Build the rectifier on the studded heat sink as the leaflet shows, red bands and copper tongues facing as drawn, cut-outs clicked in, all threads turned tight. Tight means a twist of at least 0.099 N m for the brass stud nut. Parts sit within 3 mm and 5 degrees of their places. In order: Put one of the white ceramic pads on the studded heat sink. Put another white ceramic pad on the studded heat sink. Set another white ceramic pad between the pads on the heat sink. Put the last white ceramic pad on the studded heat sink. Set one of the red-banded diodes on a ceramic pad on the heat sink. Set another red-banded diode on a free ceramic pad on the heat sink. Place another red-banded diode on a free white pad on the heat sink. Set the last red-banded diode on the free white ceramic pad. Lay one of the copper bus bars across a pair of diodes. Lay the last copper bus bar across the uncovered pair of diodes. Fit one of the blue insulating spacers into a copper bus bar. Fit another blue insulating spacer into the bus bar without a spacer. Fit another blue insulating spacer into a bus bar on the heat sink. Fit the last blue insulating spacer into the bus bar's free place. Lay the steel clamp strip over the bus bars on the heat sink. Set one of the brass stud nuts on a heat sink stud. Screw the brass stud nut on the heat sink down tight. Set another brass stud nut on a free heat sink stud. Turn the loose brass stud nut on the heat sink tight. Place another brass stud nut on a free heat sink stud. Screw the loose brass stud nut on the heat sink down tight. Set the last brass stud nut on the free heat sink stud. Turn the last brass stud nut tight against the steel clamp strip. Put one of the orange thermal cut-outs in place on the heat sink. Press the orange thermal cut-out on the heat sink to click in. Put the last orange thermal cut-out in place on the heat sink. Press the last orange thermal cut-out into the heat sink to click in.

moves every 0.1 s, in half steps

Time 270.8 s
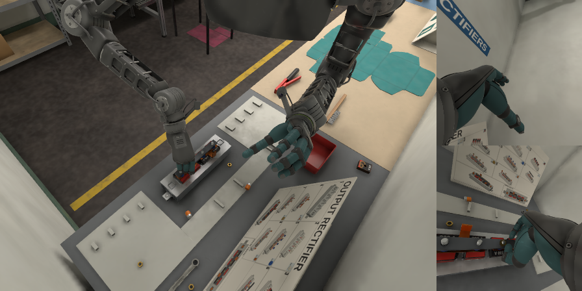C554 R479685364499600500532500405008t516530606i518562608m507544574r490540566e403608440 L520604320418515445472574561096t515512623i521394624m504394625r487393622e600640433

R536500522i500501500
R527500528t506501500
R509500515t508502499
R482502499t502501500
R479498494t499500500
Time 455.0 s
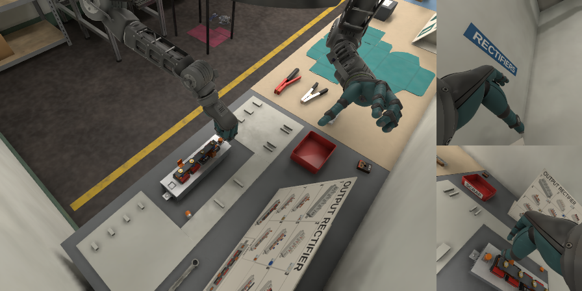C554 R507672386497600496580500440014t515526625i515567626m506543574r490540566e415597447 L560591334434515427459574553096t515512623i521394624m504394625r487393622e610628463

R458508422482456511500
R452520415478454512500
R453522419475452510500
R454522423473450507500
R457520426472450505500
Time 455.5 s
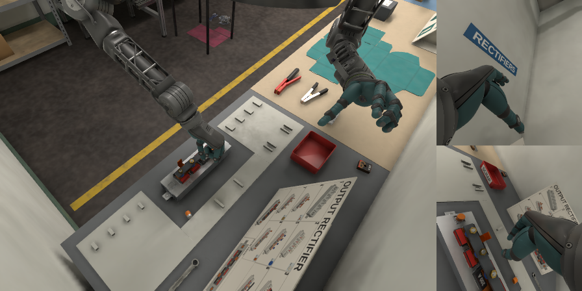C554 R495677364494596473598500480014t515526625i515567626m506543574r490540566e412590432 L560591334434515427458574553096t515512623i521394624m504394625r487393622e610628463

R458518434476456504500
R463516441480462502500
R466516445480464500500
R466518443480462500500
R463518440479462498500e528544495
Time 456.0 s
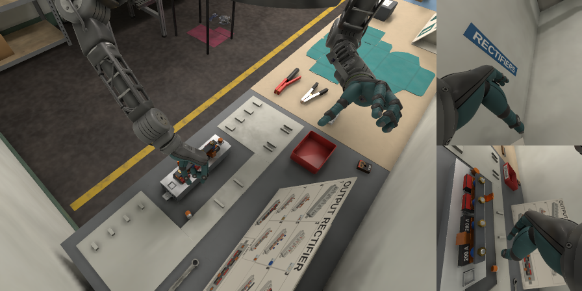C554 R485681347507589454599501517014t515526625i515567626m506543574r490540566e413590423 L560591334434515427458574553096t515512623i521394624m504394625r487393622e610628463

R460520436481462495500
R458528434481462493500
R463532440481466493500
R477540459485474497500
R487540482491482497500
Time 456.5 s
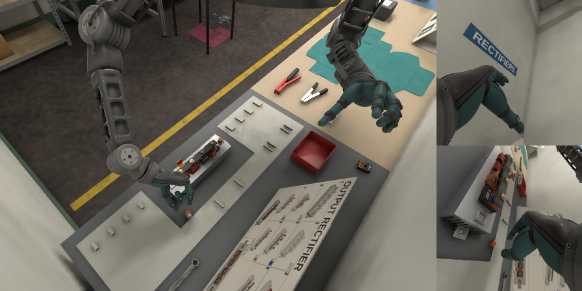C554 R476689331528579446589500546014t515526625i515567626m506543574r490540566e425602417 L560591334434515427458574553096t515512623i521394624m504394625r487393622e610628463

R495530495496490499500
R498518498
R498514500
R498512500
hold
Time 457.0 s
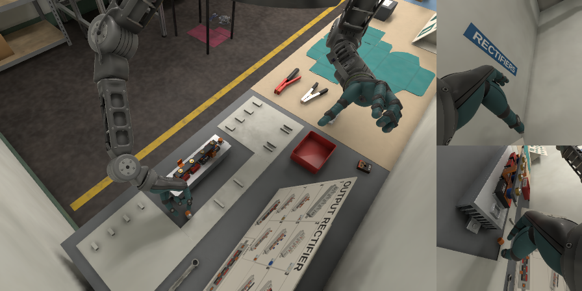C554 R476694330531578446586500550014t515526625i515567626m506543574r490540566e429606414 L560591334434515427459574553096t515512623i521394624m504394625r487393622e610628463

hold
hold
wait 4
R505504503500498500500
R509510506
R511518506500498500500
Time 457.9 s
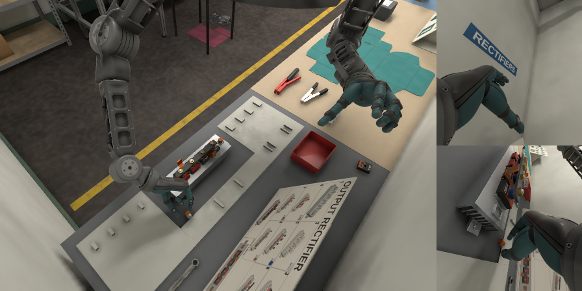C554 R477696331532578446586500551014t515526625i515567626m506543574r490540566e430606414 L560591334434515427459574553096t515512623i521394624m504394625r487393622e610628463

R509524505
R506520501
R502514500
R500508500
hold
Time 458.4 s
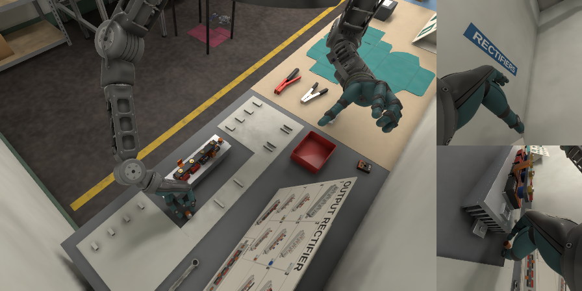C554 R478700332532578446586500551014t515526625i515567626m506543574r490540566e433608413 L560591334434515427459574553096t515512623i521394624m504394625r487393622e610628463

R500500500
Rt499507500i500494500
hold
Ri501494500
Rt500506500i501493500
Rt501506500i501494500
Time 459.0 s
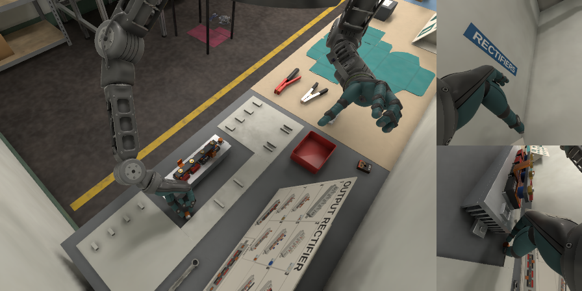C554 R478700332532578446586500551004t515533625i516561626m506543574r490540566e433608413 L560591334434515427459574553096t515512623i521394624m504394625r487393622e610628463

Rt501504500i500497500
Rt501505498i501495498
Rt501509496i501490496m500500497r500500497
hold
Rt501511497i502489497m500500497r500500497
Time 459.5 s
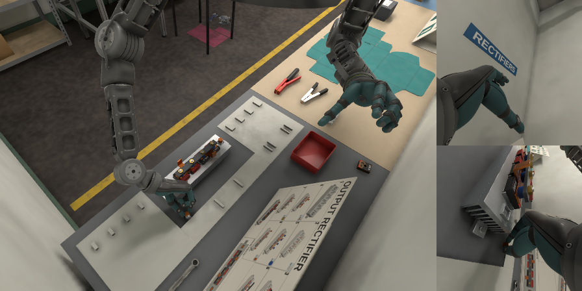C554 R478700332532578446586500551002t515534624i516559626m506543572r490540564e433608413 L560591334434515427459574553096t515512623i521394624m504394625r487393622e610628463

Ri502490497m500500497r500500497
Rm500500497
Rm500500497r500500497
R500500500
R500492500m500500497r500501497
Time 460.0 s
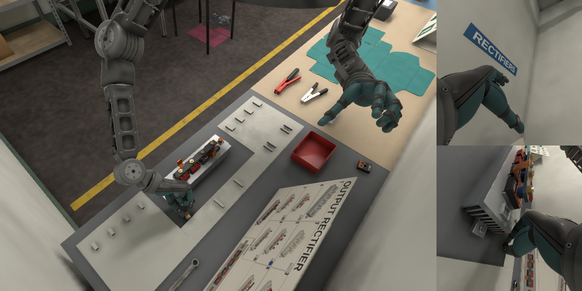C554 R478699332532578446586500551001t515535625i516559626m506543568r490540560e433608413 L560591334434515427459574553096t515512623i521394624m504394625r487393622e610628463

R500482500
R500474500504504501500
R502470500509510505500m500500497r500501498
R502468500518520509500e468470502
R500470502526530512500e467464496
